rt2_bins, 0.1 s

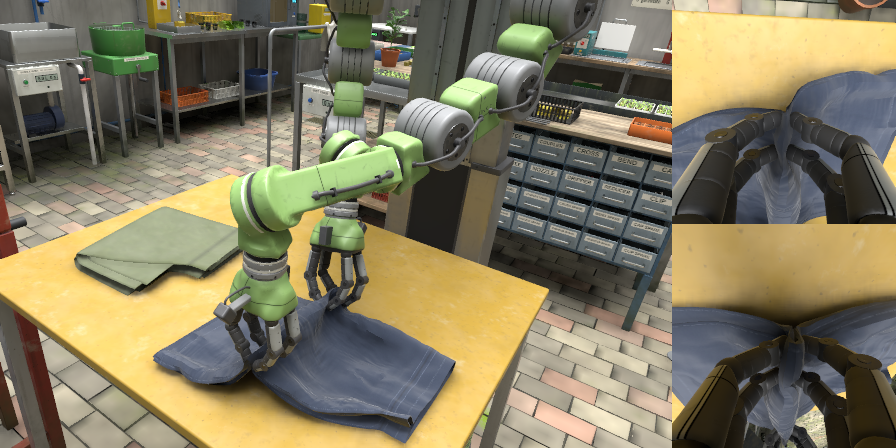R 436 18 64, 31 16 -94, -5 99 16, 3, tips 19 1 145, 18 20 145, -18 9 148, -18 -8 147. L 626 21 73, 0 -3 -100, 1 -100 3, 3, tips 18 11 145, 18 -8 146, -18 -11 144, -18 8 145. Base. Camera 1070 405 593, -76 -47 -45, -56 83 7

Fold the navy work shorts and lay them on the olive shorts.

0 127 127 133 129 128 129 255 128 128 128 128 128 128 128 128 128 128 128 128 127 127 134 128 128 128 255 128 128 128 128 128 128 128 128 128 128 128 128 128 128 128
